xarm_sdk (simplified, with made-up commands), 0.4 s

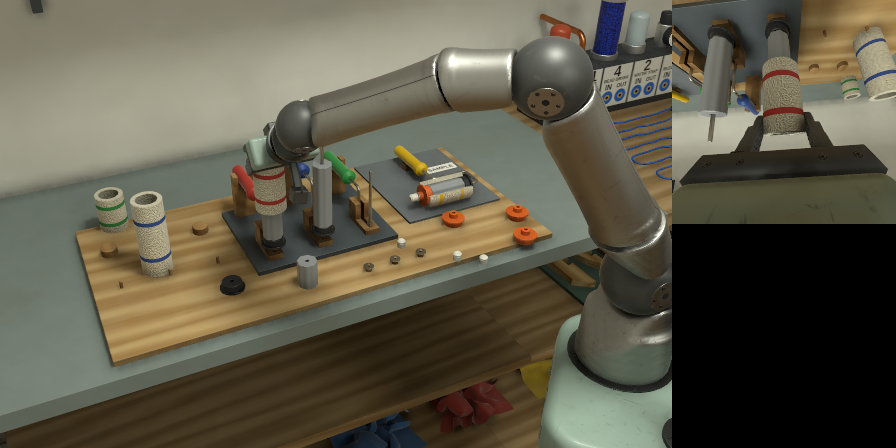R 665 -36 217, 54 -54 -65, 71 70 0, 55. Base. Camera 144 995 825, 30 -79 -54, -94 -35 -1
arm.set_servo_cartesian([664.6, -36.4, 216.6, -180.0, 49.7, 134.8])
arm.set_gripper_position(424)
base.move(0.0, 0.0, 0.0)

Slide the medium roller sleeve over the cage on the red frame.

arm.set_servo_cartesian([664.1, -36.6, 168.1, -180.0, 49.8, 134.8])
arm.set_gripper_position(387)
